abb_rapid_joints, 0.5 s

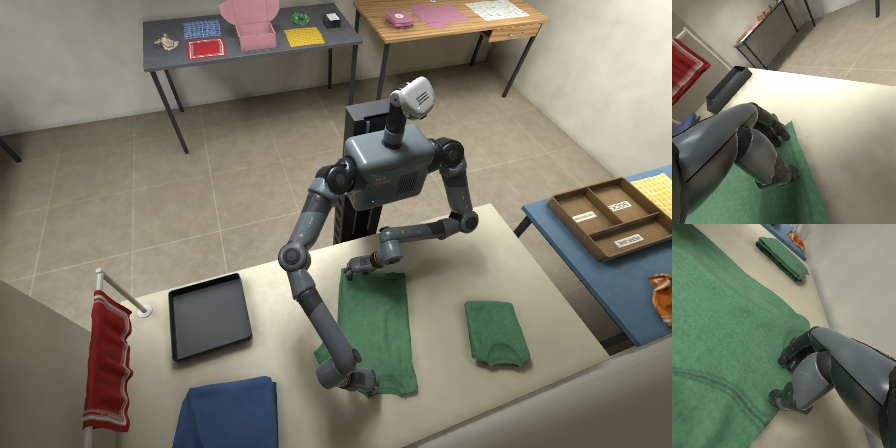R joints 46 54 -51 64 107 -60 -67, 629 -305 22, -1 0 -100, 36 93 0, 40, tips 16 18 123, 26 75 125, 6 75 124, -15 75 121. L joints 33 21 -78 118 48 -63 -20, 245 -156 27, 0 -1 -100, 37 93 -1, 40, tips 16 -19 124, 26 -75 125, 6 -75 125, -15 -75 121. Torso joints 688. Base. Camera 804 -507 1252, -54 23 -81, 34 94 4
T_ROB_R: MoveAbsJ [45.9,53.6,-51.0,63.9,106.9,-59.6,-67.4], vmax, fine, tool0;
T_ROB_R: g_MoveTo 39.9;
T_ROB_R: Set_thumb [16.4,18.3,123.3];
T_ROB_R: Set_index [26.1,74.7,124.5];
T_ROB_R: Set_middle [5.6,74.8,124.3];
T_ROB_R: Set_ring [-15.1,75.1,120.9];
T_ROB_L: MoveAbsJ [33.3,21.0,-78.0,117.7,48.3,-63.3,-19.5], vmax, fine, tool0;
T_ROB_L: g_MoveTo 40.3;
T_ROB_L: Set_thumb [16.3,-18.5,123.9];
T_ROB_L: Set_index [26.1,-75.4,124.9];
T_ROB_L: Set_middle [5.6,-75.2,124.6];
T_ROB_L: Set_ring [-15.1,-74.9,121.1];
Set_torso [688.1];
Set_base [0.0,0.0,0.0];

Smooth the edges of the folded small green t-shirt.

T_ROB_R: MoveAbsJ [45.8,52.9,-50.9,62.9,106.7,-59.5,-68.0], vmax, fine, tool0;
T_ROB_R: g_MoveTo 39.8;
T_ROB_R: Set_thumb [16.4,18.3,123.6];
T_ROB_R: Set_index [26.2,74.7,124.5];
T_ROB_R: Set_ring [-15.2,74.8,120.8];
T_ROB_L: MoveAbsJ [33.0,21.1,-78.4,117.2,48.1,-62.7,-20.0], vmax, fine, tool0;
T_ROB_L: g_MoveTo 40.0;
T_ROB_L: Set_thumb [16.3,-18.3,123.9];
T_ROB_L: Set_index [26.2,-75.3,124.9];
T_ROB_L: Set_middle [5.6,-74.7,124.6];
T_ROB_L: Set_ring [-15.2,-74.8,121.0];
